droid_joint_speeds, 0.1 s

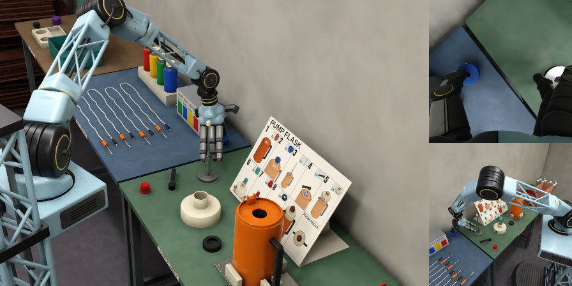R joints -33 63 -37 87 37 37 134, 837 70 793, 13 -17 -98, -86 -51 -2, 145, tips 0 -85 176, 30 125 157, 0 83 179, -30 125 157. Torso joints 517. Camera -548 -1133 1957, 63 56 -54, 67 -74 2

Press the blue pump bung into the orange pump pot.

[0.05, 0.11, -0.04, -0.32, -0.02, 0.31, 0.18, 0.16, 0.000, 0.038, 0.000, 0.000, 0.000, 0.000, 0.000, -0.031, 0.000, 0.000, 0.000, 0.000, 0.000]
